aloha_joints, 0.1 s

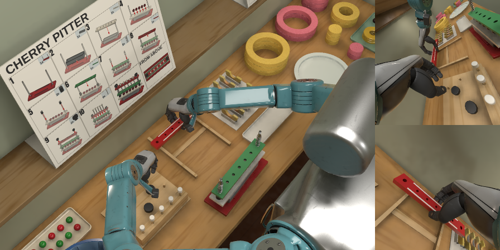R joints 51 15 -61 71 19 -65 53, 586 -100 78, 0 0 -100, 100 -2 0, 24, tips 15 28 124, 23 67 125, 7 67 125. L joints 67 39 -85 82 93 -40 -32, 512 121 116, 3 -6 -100, -41 91 -7, 24, tips 14 -28 124, 24 -66 125, 7 -67 126. Torso joints 439. Base. Camera -44 588 1383, 38 -44 -82, -76 -65 0
[1.178, 0.675, -1.479, 1.440, 1.621, -0.694, -0.566, 0.25, 0.014, -0.028, 0.124, 0.024, -0.066, 0.125, 0.007, -0.067, 0.126, 0.896, 0.268, -1.064, 1.237, 0.333, -1.132, 0.928, 0.25, 0.015, 0.028, 0.124, 0.023, 0.067, 0.125, 0.007, 0.067, 0.125, 0.439, 0.000, 0.000, 0.000]

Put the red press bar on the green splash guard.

[1.177, 0.674, -1.480, 1.439, 1.621, -0.694, -0.566, 0.25, 0.015, -0.027, 0.124, 0.024, -0.067, 0.125, 0.007, -0.067, 0.126, 0.851, 0.360, -1.055, 1.542, 0.324, -1.318, 0.982, 0.10, 0.017, 0.053, 0.115, 0.022, 0.055, 0.121, 0.006, 0.055, 0.120, 0.439, 0.000, 0.000, 0.000]
